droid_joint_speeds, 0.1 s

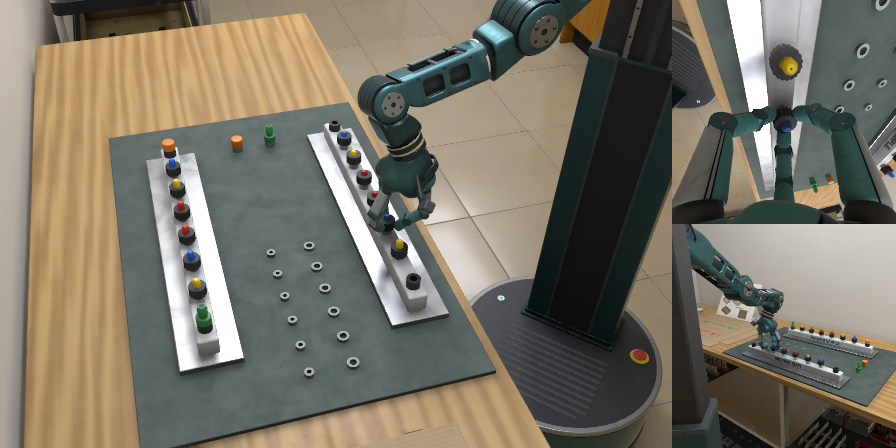R joints 32 46 35 17 -102 40, 516 -258 943, 6 -21 -98, 32 -92 22, 23, tips 0 -19 151, 18 10 152, -17 10 152. Torso joints 840. Base. Camera 1406 199 1804, -64 -40 -66, -54 84 0

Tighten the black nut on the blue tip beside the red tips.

[0.09, -0.20, 0.40, 0.58, 0.63, 1.97, 0.95, 0.000, 0.000, 0.000, 0.000, 0.000, 0.000, 0.000, 0.000, 0.000, -0.001, 0.000, 0.000, 0.00]
